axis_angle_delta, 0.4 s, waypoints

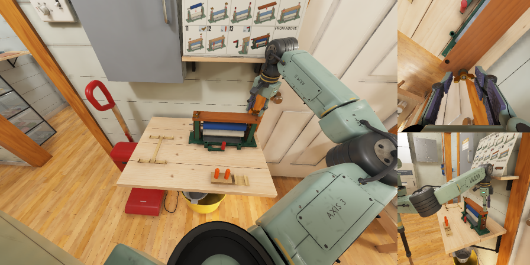R 813 -28 194, 14 4 -99, 53 84 11, 47. Base. Head 21 43. Camera 233 30 539, 68 26 -69, 36 -93 0

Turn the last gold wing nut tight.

position: 0.0 0.0 0.0; rotation: -0.14 -0.04 0.99 47.6; gripper: 4.7
base: 0.0 0.0 0.0
head: -0.1 -0.1
